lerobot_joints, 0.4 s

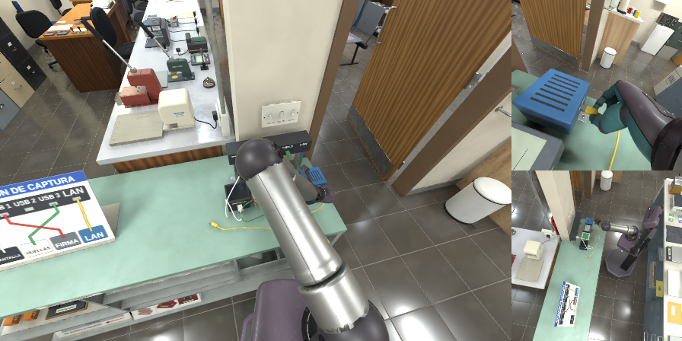R joints -40 66 -38 109 -131 10 -127, 570 -34 898, 37 9 -93, 37 -93 6, 2, tips 15 36 123, 16 59 125, 6 46 62, -10 43 56, -22 42 51. Torso joints 804. Base. Camera 17 166 1685, 63 10 -77, 16 -99 0
{"j1.pos": -39.7, "j2.pos": 66.2, "j3.pos": -38.5, "j4.pos": 108.8, "j5.pos": -131.2, "j6.pos": 10.0, "j7.pos": -126.8, "grip.pos": 2, "thumb_x.pos": 14.5, "thumb_y.pos": 35.6, "thumb_z.pos": 123.4, "index_x.pos": 15.7, "index_y.pos": 58.8, "index_z.pos": 124.9, "middle_x.pos": 6.2, "middle_y.pos": 45.6, "middle_z.pos": 62.1, "ring_x.pos": -10.0, "ring_y.pos": 43.0, "ring_z.pos": 56.1, "little_x.pos": -21.7, "little_y.pos": 42.1, "little_z.pos": 50.9, "t1.pos": 803.9, "forward.pos": 0.0, "left.pos": 0.0, "turn_left.pos": 0.0}

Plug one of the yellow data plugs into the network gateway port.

{"j1.pos": -40.6, "j2.pos": 66.8, "j3.pos": -39.3, "j4.pos": 107.7, "j5.pos": -130.3, "j6.pos": 8.9, "j7.pos": -126.8, "grip.pos": 0, "thumb_x.pos": 21.8, "thumb_y.pos": 67.8, "thumb_z.pos": 106.9, "index_x.pos": 22.7, "index_y.pos": 25.8, "index_z.pos": 106.9, "middle_x.pos": 6.1, "middle_y.pos": 45.2, "middle_z.pos": 62.5, "ring_x.pos": -10.0, "ring_y.pos": 43.0, "ring_z.pos": 56.0, "little_x.pos": -21.3, "little_y.pos": 42.1, "little_z.pos": 51.0, "t1.pos": 803.9, "forward.pos": 0.1, "left.pos": 0.1, "turn_left.pos": 0.0}
